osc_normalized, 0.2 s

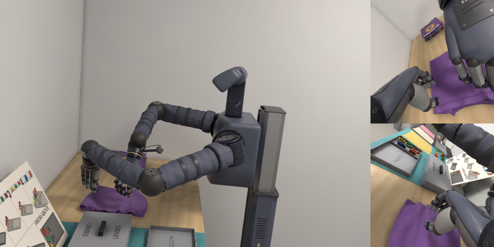R 443 116 882, 0 0 -100, 21 98 0, 31, tips 15 24 124, 21 70 126, 4 70 125, -13 70 122, -28 73 109. L 588 122 883, 0 0 -100, -18 98 0, 31, tips 15 -24 125, 21 -70 125, 4 -70 125, -13 -70 122, -27 -72 109. Base. Camera 228 1734 1536, 1 -98 -21, -100 -3 9

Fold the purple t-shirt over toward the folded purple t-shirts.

[0.000, 0.000, 0.000, 0.000, 0.000, 0.000, 0.34, 0.000, 0.000, 0.000, 0.000, 0.000, 0.000, 0.000, 0.000, 0.000, 0.000, 0.000, 0.000, 0.000, 0.000, 0.000, 0.000, 0.000, 0.000, -0.001, -0.001, 0.007, 0.35, 0.000, 0.000, 0.000, 0.000, 0.000, 0.000, 0.000, 0.000, 0.000, 0.000, 0.000, 0.000, 0.000, 0.000, 0.000, 0.000, 0.000, 0.000]
